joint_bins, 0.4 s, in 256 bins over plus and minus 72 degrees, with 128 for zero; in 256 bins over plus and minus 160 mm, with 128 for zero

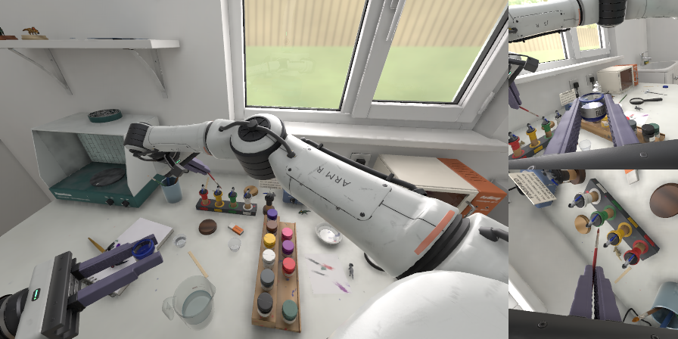R joints 96 -1 -116 36 -107 87 -133, 695 -223 208, 31 -60 -74, 25 80 -55, 4. L joints 34 41 -45 102 -45 49 -80, 430 -12 252, 0 -100 0, -100 0 0, 36. Torso joints 336. Base. Head -35 34. Camera 143 -52 584, 68 -47 -56, -57 -82 0

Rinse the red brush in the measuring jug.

128 128 128 129 128 128 128 0 128 128 128 128 128 128 128 0 128 127 128 132 128 128
